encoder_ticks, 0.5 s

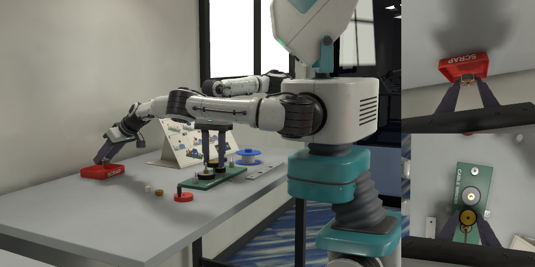R joints 101 7 -95 85 -79 88 -18, 444 26 57, 0 0 -100, 100 9 0, 48. L joints 96 16 -111 45 -104 42 46, 816 203 64, 73 3 -68, -4 100 0, 48. Torso joints 288. Base. Camera -409 1271 394, 58 -80 -15, -81 -59 -2
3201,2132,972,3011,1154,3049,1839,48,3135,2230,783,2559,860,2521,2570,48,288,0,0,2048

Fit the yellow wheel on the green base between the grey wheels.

3195,2133,968,3012,1148,3044,1839,38,3135,2231,783,2560,860,2521,2569,38,288,0,0,2048
